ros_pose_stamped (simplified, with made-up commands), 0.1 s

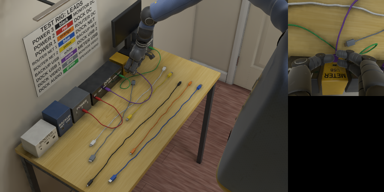R 890 -484 44, 22 8 -97, -5 100 7, 5, tips 0 -16 159, 15 8 160, -15 14 162. Base. Camera -12 810 1370, 39 -61 -69, -84 -54 0
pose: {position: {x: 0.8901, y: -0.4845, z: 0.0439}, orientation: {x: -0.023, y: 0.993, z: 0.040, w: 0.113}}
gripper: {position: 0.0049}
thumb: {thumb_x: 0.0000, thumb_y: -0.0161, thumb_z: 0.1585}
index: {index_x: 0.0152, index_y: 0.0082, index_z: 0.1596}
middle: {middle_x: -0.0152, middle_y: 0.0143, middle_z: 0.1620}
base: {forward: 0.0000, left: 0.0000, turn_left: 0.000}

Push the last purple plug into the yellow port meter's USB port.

pose: {position: {x: 0.9014, y: -0.4834, z: 0.0420}, orientation: {x: -0.019, y: 0.992, z: 0.044, w: 0.114}}
gripper: {position: 0.0000}
thumb: {thumb_x: 0.0000, thumb_y: -0.0100, thumb_z: 0.1552}
index: {index_x: 0.0152, index_y: 0.0056, index_z: 0.1580}
middle: {middle_x: -0.0152, middle_y: 0.0061, middle_z: 0.1577}
